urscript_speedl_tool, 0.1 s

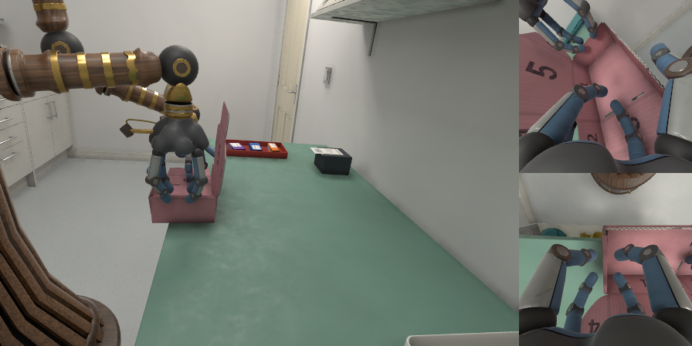R -161 322 672, 1 100 0, 58 -1 81, 51, tips 0 -35 179, 36 0 178, 0 36 179, -35 0 179. L -183 349 882, 19 42 -88, -98 0 -21, 176, tips 0 109 178, 8 0 178, 11 -86 180, -32 -5 178. Base. Camera 1266, 3 36 93, 100 -9 0

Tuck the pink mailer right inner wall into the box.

speedl(in_tool([-0.037, -0.040, -0.041, 0.00, 0.00, 0.00]), a=5) # right
rq_move(188) # right
set_thumb([0.000, 0.000, 0.000]) # right
set_index([0.000, 0.000, 0.000]) # right
set_middle([0.000, 0.000, 0.000]) # right
set_ring([0.000, 0.000, 0.000]) # right
speedl(in_tool([0.000, 0.000, 0.000, 0.00, 0.00, 0.00]), a=5) # left
rq_move(45) # left
set_thumb([0.000, 0.000, 0.000]) # left
set_index([0.000, 0.000, 0.000]) # left
set_middle([0.000, 0.000, 0.000]) # left
set_ring([0.000, 0.000, 0.000]) # left
set_base([0.000, 0.000, 0.00])
